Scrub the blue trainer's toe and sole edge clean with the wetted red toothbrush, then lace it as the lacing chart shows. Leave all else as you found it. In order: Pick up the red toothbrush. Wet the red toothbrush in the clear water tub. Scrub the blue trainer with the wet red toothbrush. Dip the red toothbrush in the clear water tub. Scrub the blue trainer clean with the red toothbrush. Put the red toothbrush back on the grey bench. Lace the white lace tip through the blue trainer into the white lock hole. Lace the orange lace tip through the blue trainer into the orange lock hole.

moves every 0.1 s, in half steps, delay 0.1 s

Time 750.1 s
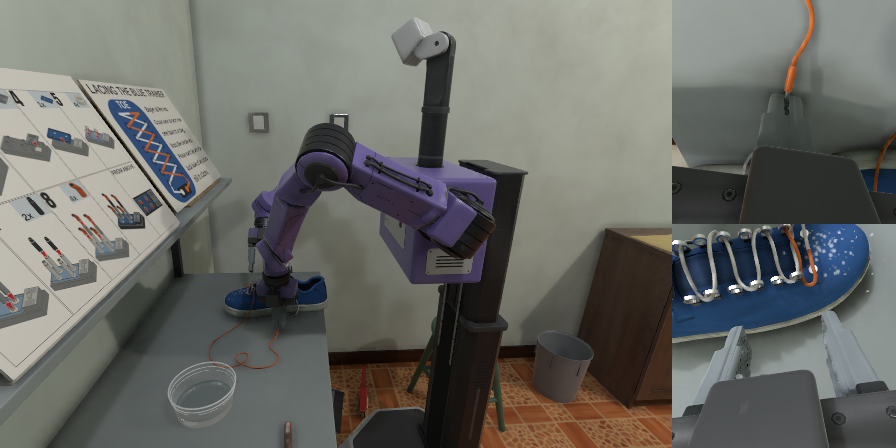C518 R445627497503579439400500494060e500562589 L464644453502600506401501512002e494527404

L498506521501492502500e501498532
Le501498512
hold
hold
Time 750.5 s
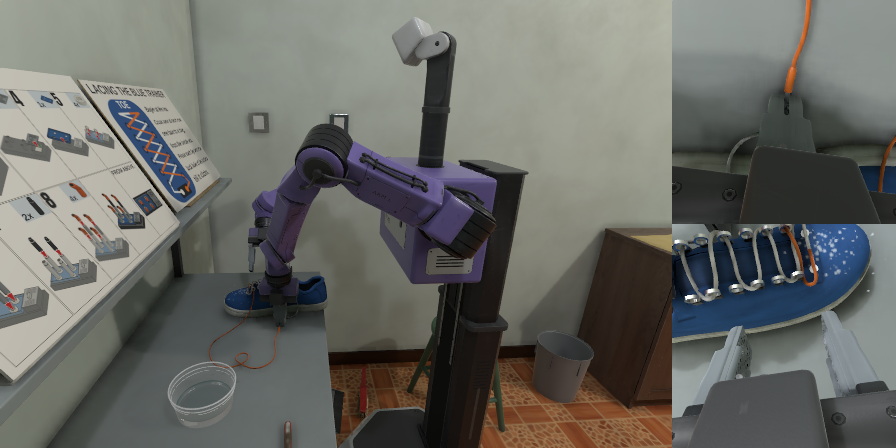C518 R445627497503579439400500494060e500562589 L464646459500600507400500504002e494527411

hold
L500502500500502500512
L500498500502502499538e501496502
L498478494504502499500e508484484
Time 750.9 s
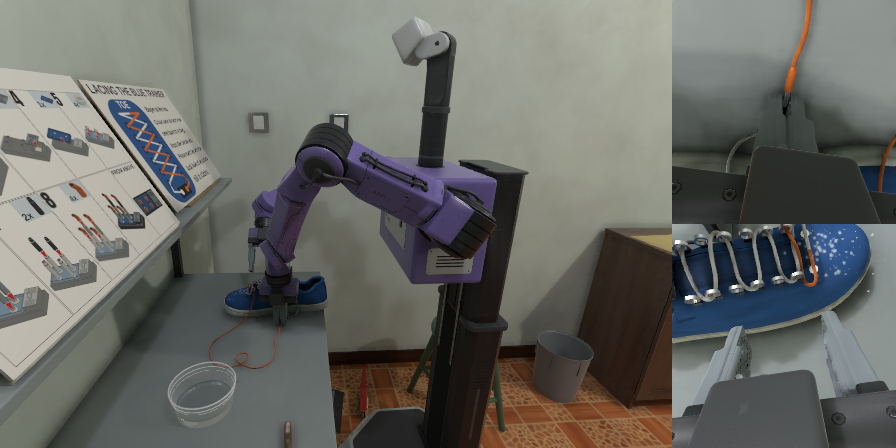C518 R445627497503579439400500494060e500562589 L464646459500600507400500504014e494526412

R500500500 L498456487510500500500e514474458
L498454477529500499500
L501464470548500498500
L499476464564500496500
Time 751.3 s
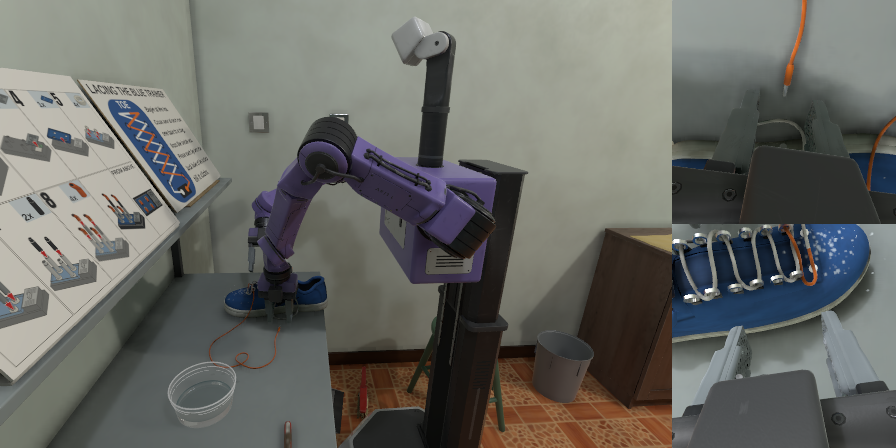C518 R445627497503579439400500494060e500562589 L464641457500599513400500504040e496523405

L498480460571500496500
L497482458574500496500
L499480457575500495500e589656318
L498478452575500495500
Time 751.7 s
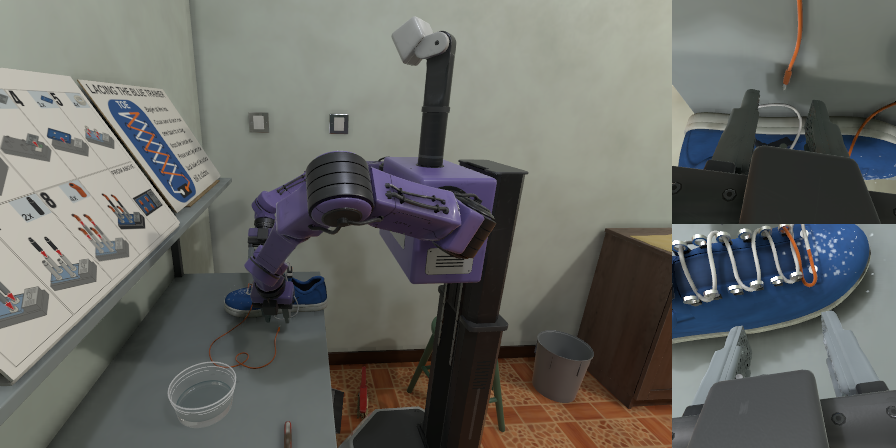C518 R445627497503579439400500494060e500562589 L464637451503587549400500505040e502537372

L497478451572500498500
L496484461552498500500
hold
L499496496510500500500
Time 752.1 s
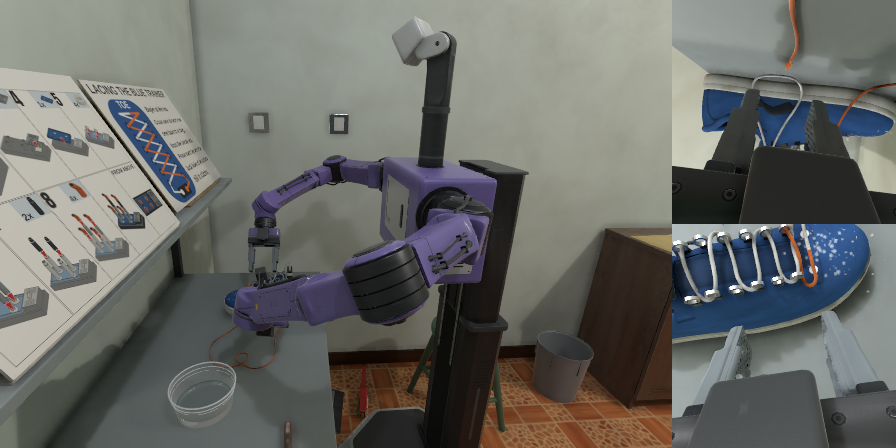C518 R445627496503579439400500494060e500562589 L463634443504561579400500505040e517559352

hold
hold
hold
hold
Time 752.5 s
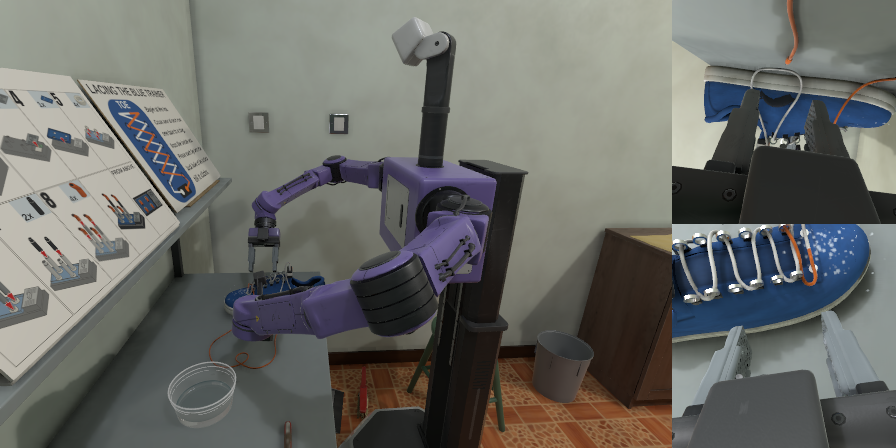C518 R445627497503579439400500494060e500562589 L463633443504557582400500505040e518561351

hold
hold
hold
hold
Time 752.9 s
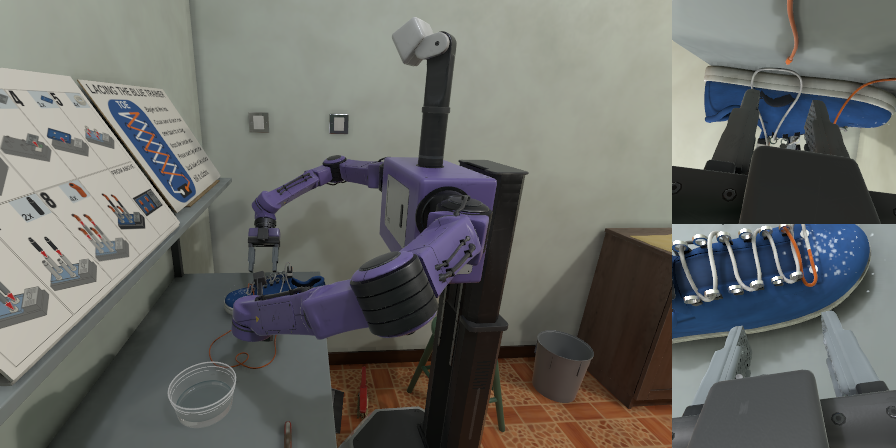C518 R445627497503579439400500494060e500562589 L463633443504557582400500505040e518561351

hold
hold
hold
hold
